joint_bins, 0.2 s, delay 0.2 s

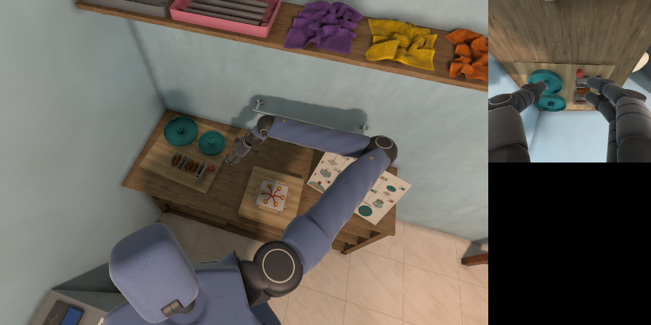R joints 88 64 -96 122 -56 -8 4, 699 -259 211, 28 36 -89, -77 64 1, 71, tips 0 -54 177, 15 40 178, -15 40 178. Torso joints 736. Base. Camera 25 -134 1371, 46 -13 -88, -27 -96 0

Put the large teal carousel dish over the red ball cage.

123 109 130 113 128 116 149 77 128 133 128 128 125 128 128 125 128 130 128 128 128
